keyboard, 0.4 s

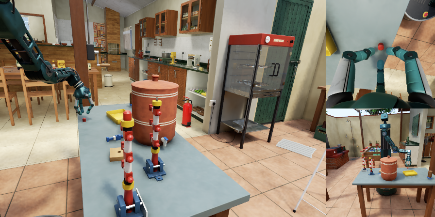R -478 393 1124, 0 100 0, -99 0 -14, 32, tips 0 -24 152, 21 12 152, -21 12 153. Base. Camera 456, 1 30 95, 100 -4 0

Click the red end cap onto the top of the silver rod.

> f34 s1 x6 thumb 0 4 0 index -3 -2 0 middle 4 -2 0
